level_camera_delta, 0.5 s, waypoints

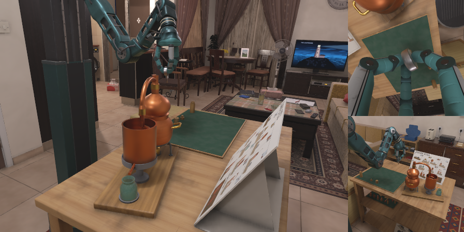R -18 131 937, 2 100 0, -24 0 97, 9, tips 0 -10 150, 16 9 153, -8 5 150. Base. Camera 453, 1 33 94, 100 -4 0

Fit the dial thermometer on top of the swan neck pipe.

R474438399499492499491t500503498i487493494m506497496
